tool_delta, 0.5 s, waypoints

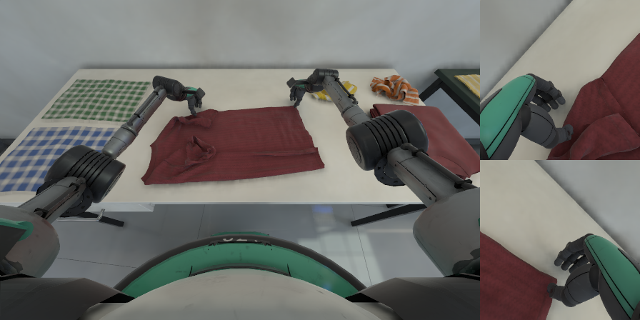R 256 507 621, 0 100 5, -10 -5 99, 30, tips 15 24 124, 21 69 125, 4 70 125, -12 70 121, -28 72 109. L -197 509 570, 0 100 4, -20 4 -98, 36, tips 15 -21 124, 21 -72 125, 4 -72 125, -12 -73 122, -28 -75 109. Base. Head 0 54. Camera 1322, 0 86 51, 100 0 0

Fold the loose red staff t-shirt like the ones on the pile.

R501493517500500500501t500500501i500501500r500500500l500500500 L500505517500500500501t500500500i500500500m500499500r500500500l500500500
